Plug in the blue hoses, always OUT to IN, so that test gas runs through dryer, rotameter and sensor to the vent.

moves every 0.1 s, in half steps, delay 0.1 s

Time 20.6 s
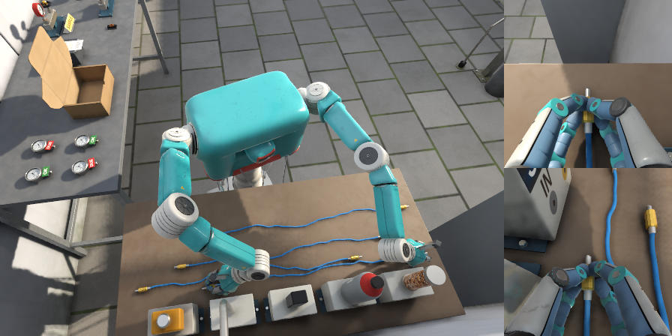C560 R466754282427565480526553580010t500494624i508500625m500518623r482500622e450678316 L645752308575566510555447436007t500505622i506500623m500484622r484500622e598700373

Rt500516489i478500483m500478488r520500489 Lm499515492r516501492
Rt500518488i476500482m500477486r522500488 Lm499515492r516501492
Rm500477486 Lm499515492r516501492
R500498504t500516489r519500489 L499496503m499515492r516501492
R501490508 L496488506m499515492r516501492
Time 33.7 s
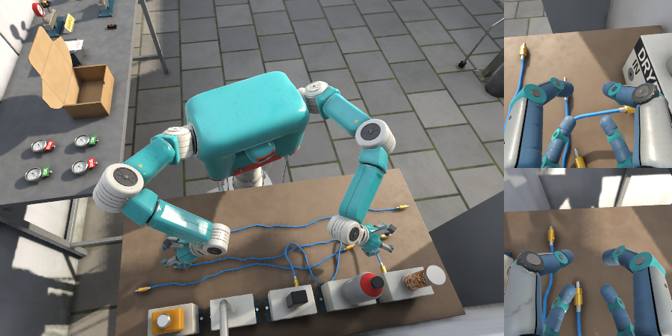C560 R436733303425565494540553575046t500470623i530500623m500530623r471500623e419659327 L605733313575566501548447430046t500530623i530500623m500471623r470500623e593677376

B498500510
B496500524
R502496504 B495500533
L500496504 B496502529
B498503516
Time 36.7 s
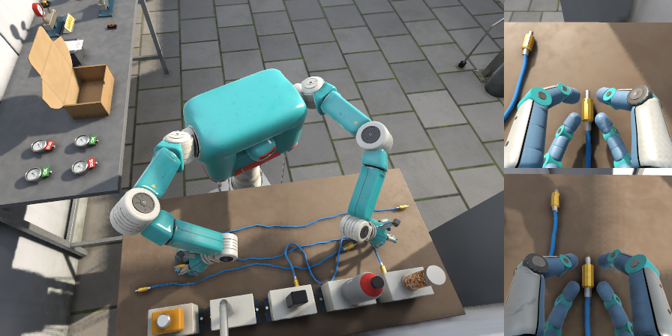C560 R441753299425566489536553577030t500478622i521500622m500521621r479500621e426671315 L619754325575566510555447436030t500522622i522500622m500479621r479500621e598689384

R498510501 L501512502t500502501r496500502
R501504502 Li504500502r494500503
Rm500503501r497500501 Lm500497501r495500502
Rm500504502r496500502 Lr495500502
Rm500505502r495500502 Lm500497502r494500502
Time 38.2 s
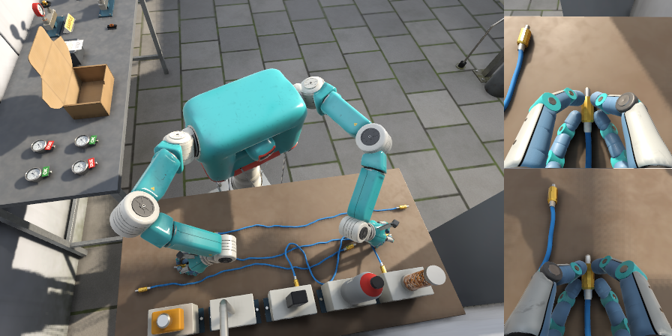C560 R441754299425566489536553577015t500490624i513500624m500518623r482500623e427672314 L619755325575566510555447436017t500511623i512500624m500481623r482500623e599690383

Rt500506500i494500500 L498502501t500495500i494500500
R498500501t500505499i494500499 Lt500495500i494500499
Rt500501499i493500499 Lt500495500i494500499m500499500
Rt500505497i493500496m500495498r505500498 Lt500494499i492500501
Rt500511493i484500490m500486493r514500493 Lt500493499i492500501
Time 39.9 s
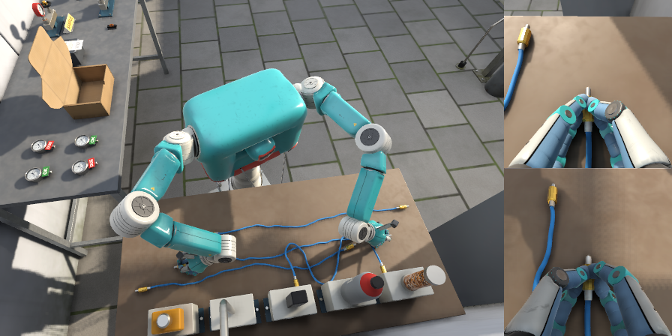C560 R440754299425566489536553577007t500496622i506500623m500516622r485500622e427672314 L619755325575565510555447436006t500504624i506500627m500484622r484500623e598690383

R499490507 L499490507t500485490i472500482m500518490r519500489
R498476516m501478487 L496478515t500484489i471500481m500519489r520500488
R498456529m501478487r520501488 L493458529t500484489i470500480m500520488r521500488
R496440541m501478487r520501488 L490440542t500488493i475500485m500516492r516500492
R498430555500492500500m501477487r520501488 L487426554499508498500
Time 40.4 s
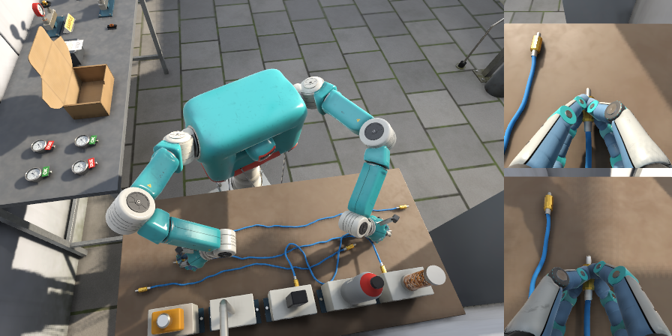C560 R440747304426566489536553577006t500497622i506500623m500516622r485500622e423667317 L618748331575566510555447436005t500502623i506500627m500485622r484500622e602683388

R498426566500482500500m501477487r520501489 L484422564500518500500
R498426575501478502500m501477487r520501489e480452535 L486420572500522500500t500487492r517500491
R504430575501476502500m501478487r520501488e494452536 L486426572500524500500t500486491i474500483m500517490r518500490
R529446557500474500500m501478486r520501488 L489442551500528500500t500485490i471500481m500519489r520500489
R557464534498470501500m501478486r520501488 L495462524500530500500t500487491i474500483m500517490r518500490
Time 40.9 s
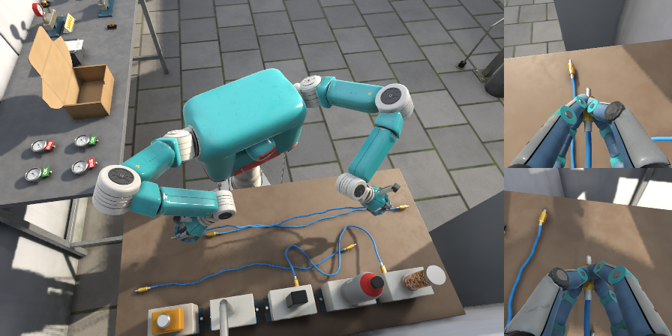C560 R443729321429566474519554582006t500497622i506500623m500516622r485500622e420655326 L615729347576565493540446426005t500503623i506500627m500485622r484500623e612665406

R587486510498468501500m501478486r520501488 L503482497499532498500t500487492i475500485m500515492r517500491
R607500495498466501500m501478487r520501488 L506496480499534498500e511494521
R615506489501464502500m501478487r520501488 L508504473499534498500
R617506488500464500500m501478487r520501488 L509504470499536498500
R617506488498464501500m501478487r520501488e594506511 L509506470499536498500
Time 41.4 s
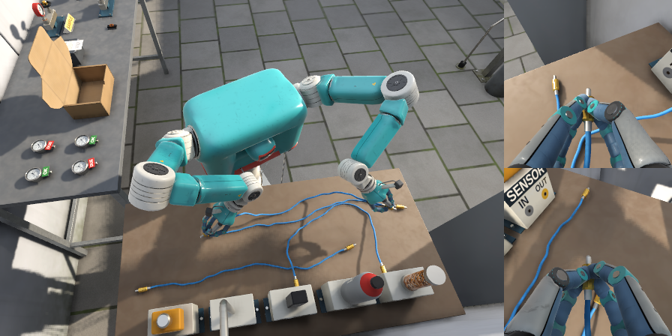C560 R471728320440564452491555583006t500497622i506500623m500516622r485500622e447653325 L616728341570564470515445418005t500503623i506500627m500485622r484500623e616664413

R617506488498462501500m501478487r520501488e590508515 L509504470497536499500
R616506486497462499500m501478487r520501488e579514516 L509504472497536499500
R614506487497464499500m501478487r520501488e572518514 L509504470499536498500
R614506487498464501500m501478487r520502488e567522514 L509506470499536498500
R616504486498464501500m502478487r520502488e562520517 L509502470497536499500
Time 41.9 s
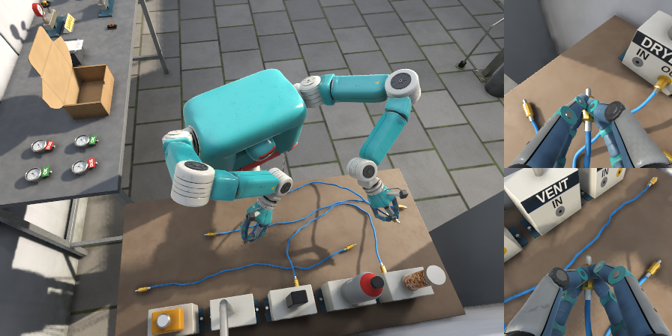C560 R503731315459563433463556575006t500497622i506500623m500516622r485500622e468657329 L618730332557563447486444418005t500503623i506500627m500485622r484500623e621667418

R614504487497464499500m502478487r520502488 L509504472497536499500
R614504487497462499500m502478487r520502488 L511504471497534497500
R614506485498462501500m502478487r520502488 L510504469498534496500
R614506485498464501500m502478487r520502488 L508504468499536498500
R614504487497464499500m502478487r520502488e546528521 L509504470499536498500e508508509
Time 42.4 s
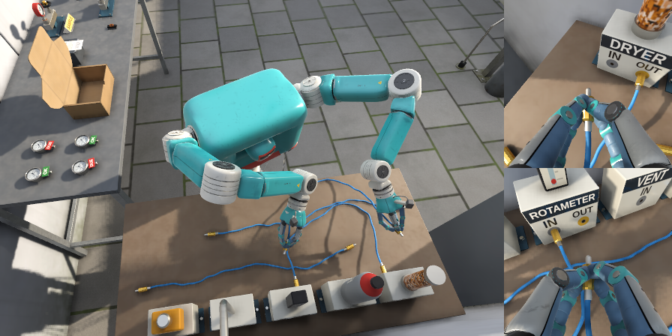C560 R535733310483561423440556557006t500497622i506500623m500516622r485500622e483665334 L620732323537561430459443428005t500503623i506500627m500485622r484500623e625672423

R614504487497462499500m502478487r520502488e545530522 L509504470499536498500e505506507
R614506485497462499500m502478487r520502488e541534519 L509502470497536499500e503506503
R608508483497464499500m502478487r520502488e536548508 L509506470498536501500
R591516484498470501500m502478487r520502488e528564494 L509516472499530498500
R569530483500478500500m502478487r520502488e520572487 L507528475499522498500
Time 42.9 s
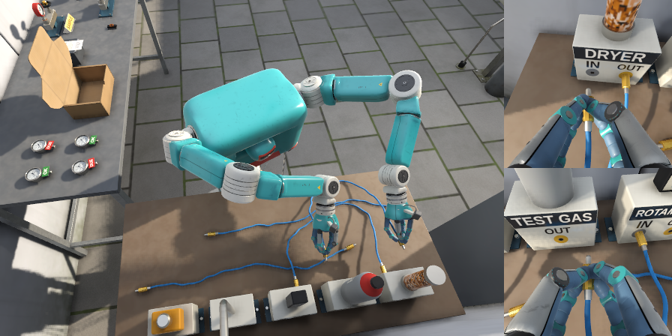C560 R565735306508560420425556534006t500497622i506500623m500516622r485500622e494677337 L622735314514560421438443446005t500503623i506500627m500485622r484500623e626673422

R538544483499488498500m502478487r520502488e513558490 L504542479500512500500
R516548486499494498500m502478487r520502488 L502548484
R505540491m502478486r520502488 L500540489
R499526494m502478486r520502488 L500526496
R497512497m502478487r520502488 L500512500
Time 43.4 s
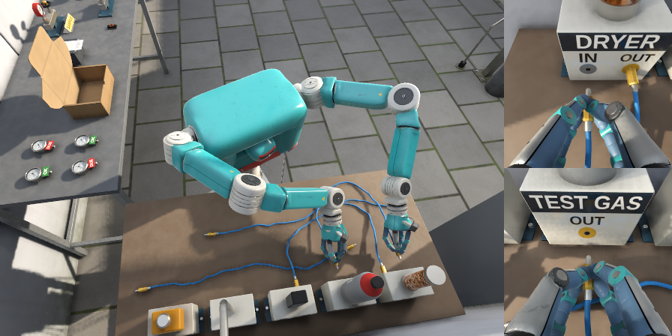C560 R571747302513560421423557530006t500497622i506500623m500516622r485500622e497688336 L623746310510560421436443449005t500503623i506500627m500485622r484500623e627681417

R498502501m502478487r520502488
Rm502478487r520502488 L498496501
Rm502478486r520502488
R500496500m502478486r520502488 L500496500
R500494496m502478487r520502488 L500496496497500499500
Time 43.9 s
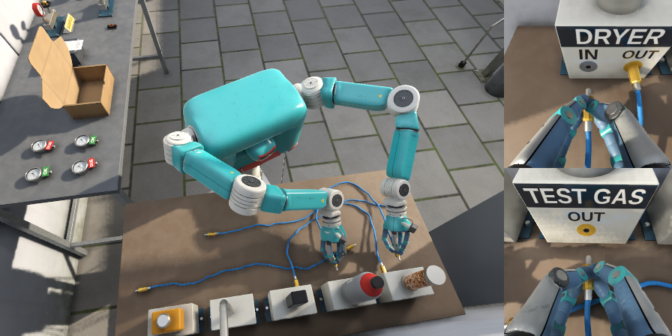C560 R571747302513560421423557530006t500497622i506500623m500516622r485500622e497688336 L623747310510560421436443449005t500503623i506500627m500485622r484500623e627682417

R502494490m502478487r520502488 L500498491
R505494481500498500500m502478486r520503488 L502502484496500500500
R506494473m503478486r520503488 L500502476493500499500
R505494472502498499500m503478486r520503488 L504502474493500499500
R507494475m503478487r520503488 L503500477496500500500
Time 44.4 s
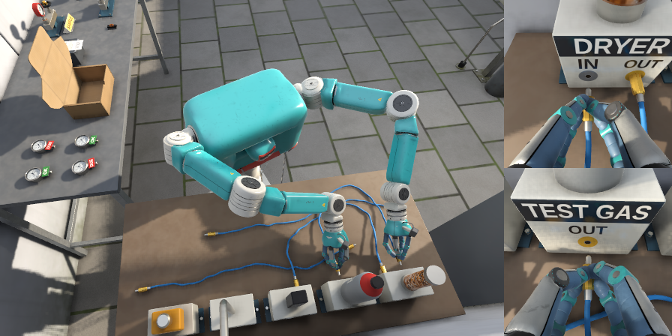C560 R572747296514560421423557529006t500497622i506500623m500516622r485500622e497690334 L624748304510556418435441452005t500503623i506500627m500485622r484500623e627687414

R504494479m503478487r520503488 L501498482497500499500
R503496486m503478486r520503488 L502496484
R502496490m503478486r520503488 L501496488
R499498494m503478486r520503488 L499496494
R498498496m503478487r520503488 L499496498
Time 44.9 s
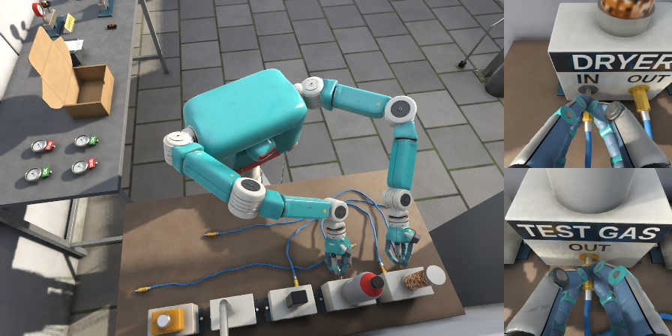C560 R573746292515560422423557529006t500497622i506500623m500516622r485500622e497691334 L624748301511555417435441452005t500503623i506500627m500485622r484500623e625688411

Rm503478487r520503488
Rm503478487r520503488 Li474500483m500517491r518500490
Rm503478487r520503488 Lt500485490i471500481m500519489r520500488
Rt500518486i473500478m503473482r525503484 L499498498t500480486i464500473m500525484r526500483
R499498494t500527476i463500462m502462468r536502470 L500498496t500472475i454500453m500536469r537500468
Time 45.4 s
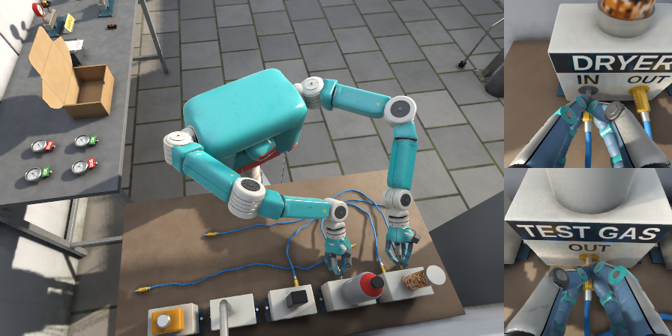C560 R573746292515560422423557529005t500497622i506500623m500516622r485500622e497691334 L624748300511555417435441452004t500502623i506500627m500485622r484500622e625688410

R498500490t500529472i461500455m502460462r539502464 L499500494t500469470i451500444m500540462r540500462
R498500486m502460462r538502465 L500500489t500469470i451500443r540500462
R496500482i461500455m502460462r538502465 L500500485m500540461r540500461
R497502479m502460462r538502464 L501500482
R495504478m502460462r538502465 L501500482
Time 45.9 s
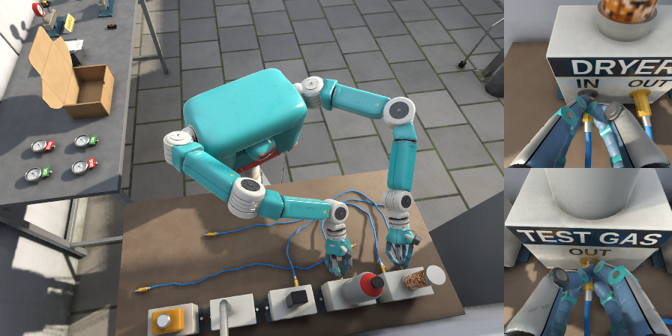C560 R573746291515560422423557529004t500499620i506500622m500516622r486500622e496692334 L624748299511555417435441452003t500501622i505500627m500485622r485500622e624688409

R496504476t500527474m502460462r538502465 L500500480
R494504472m502460462r538502465 L501502478
Rm502459462r537502465 L501502478
Rr538500463 Le492498491
hold
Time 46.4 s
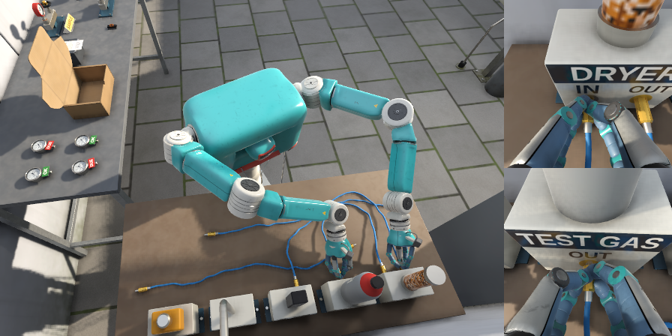C560 R573746290516561422423557528004t500499620i506500622m500516622r486500621e496692333 L624748298511555417435441452003t500501622i505500627m500485622r485500622e622687407

R494504481499502503500
hold
hold
R495502489 L499500492
R496502495 L498500496
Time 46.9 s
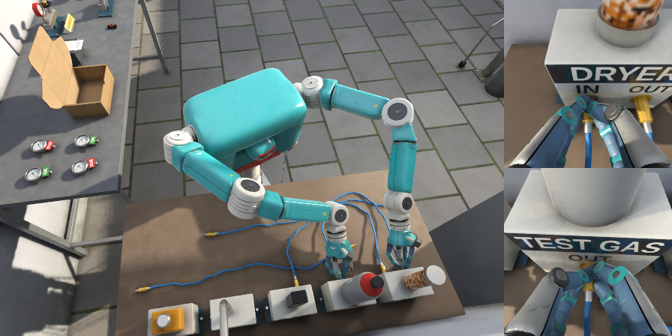C560 R574746289516560422422556528004t500499620i506500622m500516622r486500621e496692334 L624748298511555417435441452003t500501622i505500627m500485622r485500622e622687407

R496500502 L499498503
R496500506 L499498507
R497500508 Lt500471473i453500448m500539465r539500465
Lt500476479i457500460m500533474r534500474
Lt500473476i455500454m500536469r537500469
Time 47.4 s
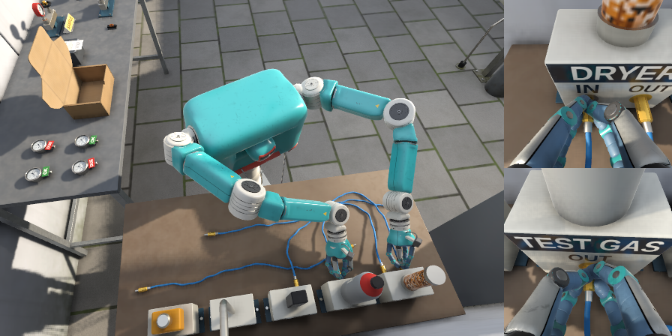C560 R574746290515560421423557528004t500499620i506500622m500516622r486500622e497692334 L624748298511555417435441453003t500501622i505500627m500485622r485500622e624687408

Lt500471472i452500446m500539464r539500463
Rt500522482i467500469m500466474r532500474 Lt500475479i458500461m500534473r534500473
R496500506t500508495i486500492m500486494r513500494 L500498504t500491494i483500490m500513493r514500493
Rt500499500i501500500m500501500r499500500 Lt500501500i501500498m500499500r499500500
R497500503t500498500i502500500m500502500r498500500 Lt500502500i503500498m500498500r498500500
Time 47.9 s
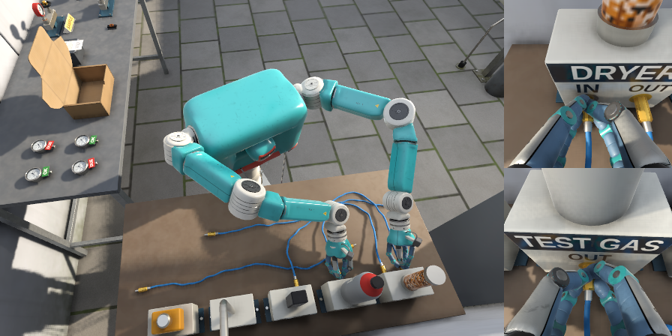C560 R573746290515560421423557528006t500498621i508500623m500517623r485500622e497692334 L624748298511555417435441453005t500502623i507500627m500484622r484500623e624687408

Rt500497499i502500499m500503499r497500499 Lt500503500i503500498m500497500r497500500
Rt500496500i502500499m500503500r497500500 Lt500504500i503500498m500496500r497500500
R498500505t500484501i512500499m500512500r487500500 Lt500517501i513500498m500487500r487500500
R499498507t500483502i512500500m500514500r485500501 L498498505t500518501i514500498m500483500r483500500
R499496507t500486502m500509501r489500501 L499496507i512500498m500489500r487500500
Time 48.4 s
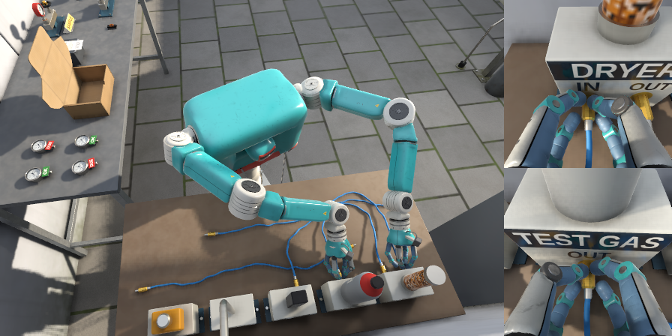C560 R573747290514560422422556529029t500484622i517500623m500527623r475500622e497692334 L624748298511555417435441452029t500516623i517500624m500473623r473500623e624687408

R499496507t500493501m500501501r498500501 L499496507t500507500i506500499m500498500r496500500
R498496505i503500500m500495500r504500500 L498494505m500504500r504500500
R496494506m500493500r507500500 L497492508m500507500r507500500
R498492510t500499500 L498490510m500507500r508500500
hold
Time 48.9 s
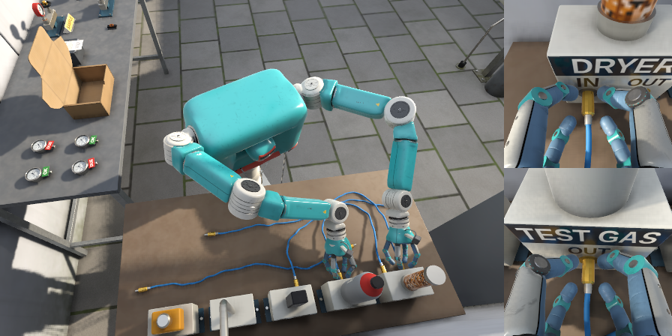C560 R573746292515560422422556529034t500477623i523500623m500525623r475500623e496691334 L624747300511555417435441452036t500523623i523500623m500474623r473500623e625687410

Rm500498500
R498496501
hold
Rt500495500i505500500m500504500r495500500 L499494503t500505500i504500500m500496500r496500500
R498490510t500493500i507500500m500506500r493500500 L498488510t500507500i507500500m500494500r494500500
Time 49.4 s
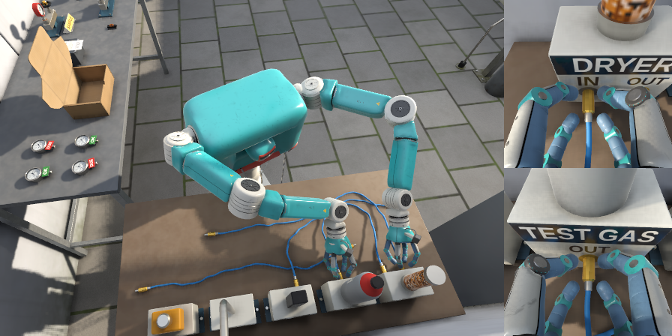C560 R573746292515560422422556529034t500476623i524500623m500524623r476500623e496691334 L624747300511555417435441452034t500524623i524500623m500476623r476500623e625687410

R495480519t500494500i506500500m500506500r494500500 L495480519i506500500
R491464534 L494464536
R483454545500502500500 L494456546500498500500e510464544
R462458547502514499500e489454505 L497458552501488502500
R439470544502528499500 L499470553502478504500
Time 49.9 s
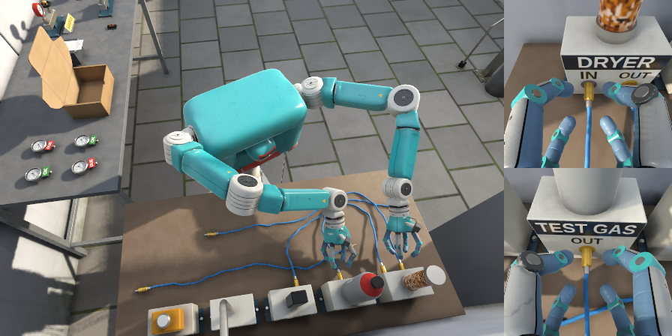C560 R569738301512561421424556532046t500470623i530500623m500529623r471500623e494682335 L623739310513555418437441450045t500530623i529500623m500471623r471500623e627680420

R415484535502542499500 L503482551502468504500
R395494531502550499500 L506492550503460503500
R386498528502554499500 L508496549503456503500
R386498528502554499500e476472491 L508496549503456503500
R387500530502554499500e479450507 L511498550503456503500
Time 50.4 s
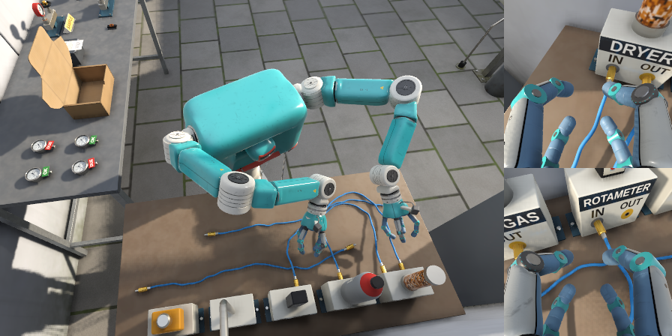C560 R541736310478562425446557562046t500470623i530500623m500530623r470500623e488675332 L626737323539558429461441430046t500530623i530500623m500471623r470500623e629679425

R384498529502554499500e479440516 L510496548503456503500
R383498527503556501500e472452506 L508496549503456503500
R383500527504556500500e467460499 L508496549503456503500
R385500526504556498500e461462495 L509498546503456503500
R383500527502556499500e452470486 L508498549503456503500
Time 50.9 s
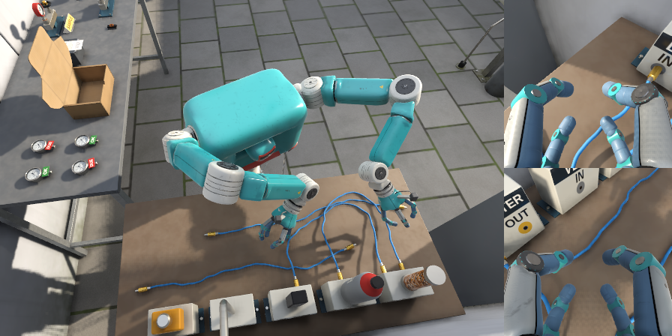C560 R509736318446564445483556581046t500470623i530500623m500530623r470500623e480662333 L630737336562562452494443418046t500530623i530500623m500471623r470500623e627677422

R383500527502556499500e443480475 L510496548503456503500
R384500525504554498500e434484470 L509496546503456503500
R387500526504554498500 L509498546504456505500
R391502526502552499500 L509502544504458505500
R411514522502542499500 L510514537502466504500e494502487
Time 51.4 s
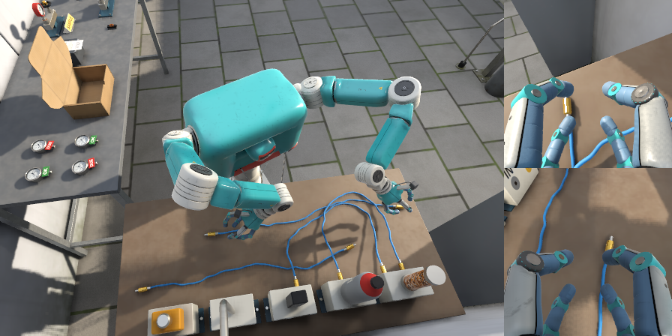C560 R478737326428565478525554580046t500470623i530500623m500530623r470500623e462657326 L633737349574565482529446421046t500530623i530500623m500471623r470500623e626676419

R437524515502530499500 L507524525501476502500
R466526508e481522478 L504524514502488499500
R488522503501504502500 L501522506
R498512501 L499512503
hold
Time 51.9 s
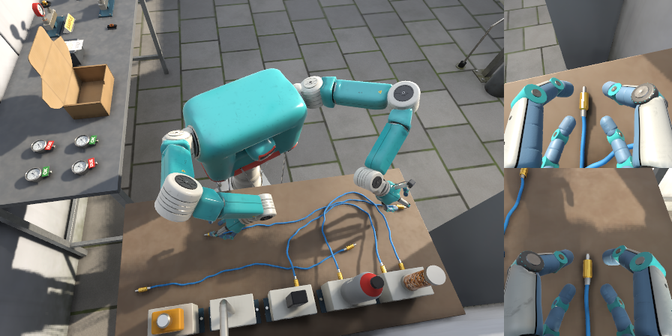C560 R469744328425565489535553577046t500470623i530500623m500530623r470500623e456661321 L634743353575565491538447424046t500530623i530500623m500471623r470500623e625678416

hold
hold
R494504501t500505500i495500500m500495500r505500500 L505504502t500495500i495500500m500504500r505500500
R487512499 L512514503
R479522498500502500500t500502500i498500500m500498500r502500500 L522528506
R475530498t500504499i493500498m500492498r507500498 L527538506500502500500t500495498i493500498m500506499r506500498
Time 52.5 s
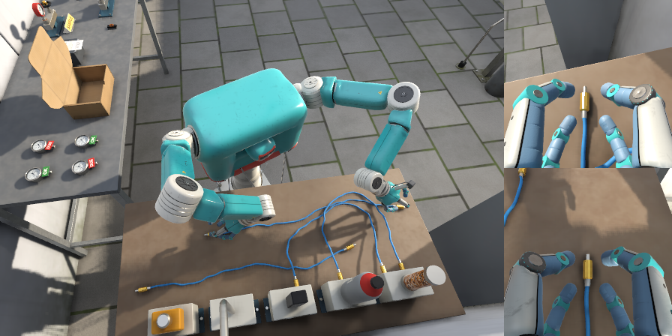C560 R468746328425565489535553577039t500474623i526500623m500526623r474500623e456663320 L636746353575565491538447424039t500526623i526500623m500474623r474500623e626680417

R479532498499502498500t500501500i499500500m500499500r501500500 L522538506t500499500i499500500m500501500r501500500
R487528499t500506498i491500497m500491497r509500497 L512530503
R494520501t500500501i501500501m500502501r499500501 L505520502t500502501m500499501
R498512501r498500501 L501510502
R501504502 L499504503
